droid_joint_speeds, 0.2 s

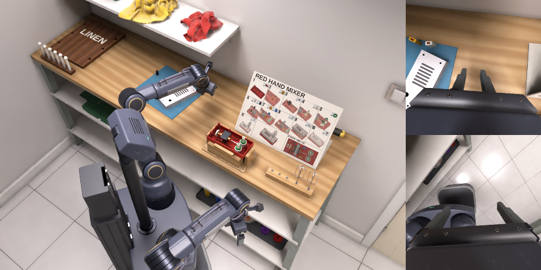R joints -41 -12 -21 107 -23 91 22, 296 -241 67, 0 0 -100, -1 -100 0, 110. L joints 7 -3 -7 90 -34 66 28, 417 461 97, 31 31 -90, 63 -77 -5, 32. Torso joints 297. Base. Camera 17 -838 1484, 17 60 -79, 95 -30 -2

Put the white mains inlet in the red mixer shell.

[0.00, 0.00, 0.00, 0.00, 0.00, 0.00, 0.00, 0.00, 0.34, -0.06, -0.43, 0.07, 0.12, -0.66, -0.46, 0.71, 0.000, 0.000, 0.000, 0.00]
